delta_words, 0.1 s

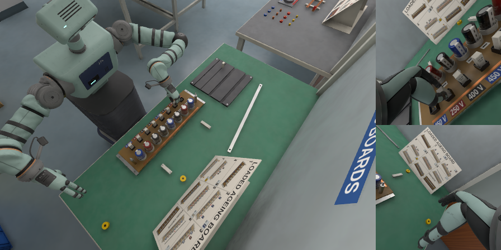R -404 602 98, 0 100 0, 84 0 -55, 81, tips 13 -10 103, 18 89 104, 3 90 105. L -95 775 538, -1 100 0, -78 -1 62, 1, tips 13 -29 104, 14 -47 105, 6 -37 53. Base. Camera 832, -3 89 46, 100 3 0

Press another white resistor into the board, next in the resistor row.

R right 0t500500500i500500500m500500500 L down 4 away 1 tipaway 0 close 1t503479491i503520490m500500501 B500500500
